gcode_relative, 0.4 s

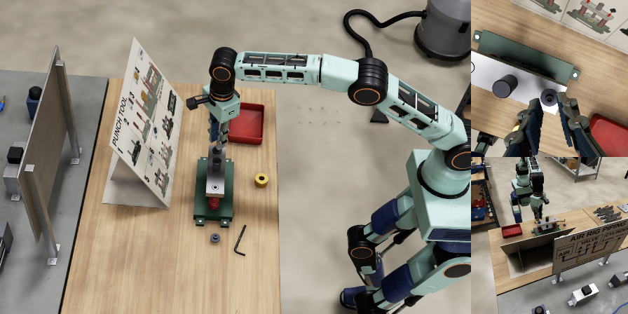R 678 -68 1066, 0 0 -100, 58 -82 0, 22. Base. Camera 739 1086 2410, -6 -63 -77, -100 0 8

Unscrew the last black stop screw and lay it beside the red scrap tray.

G91 G1 X-2.1 Y-0.9 Z-20.3 A0.0 B0.0 C0.0 S21.0
